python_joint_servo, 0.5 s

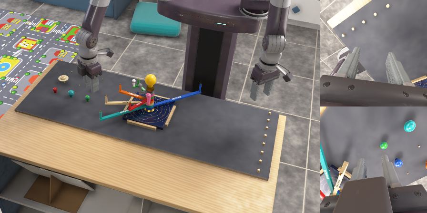R joints 21 52 26 70 1 32 8, 488 -354 104, -1 1 -100, -49 -87 -1, 34. L joints 17 19 41 100 0 20 -148, 381 289 179, 0 0 -100, 76 -66 0, 54. Torso joints 744. Base. Camera 1635 268 1156, -72 -21 -67, -32 95 5
right.servo_j([0.372, 0.916, 0.456, 1.219, 0.014, 0.559, 0.132])
right.gripper.move(0.034)
left.servo_j([0.303, 0.336, 0.715, 1.741, -0.002, 0.344, -2.587])
left.gripper.move(0.054)
torso.move(0.744)
base.move(0.000, 0.000, 0.000)

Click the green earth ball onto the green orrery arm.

right.servo_j([0.433, 1.079, 0.382, 1.051, 0.006, 0.630, 0.089])
left.servo_j([0.303, 0.336, 0.715, 1.741, -0.004, 0.344, -2.585])
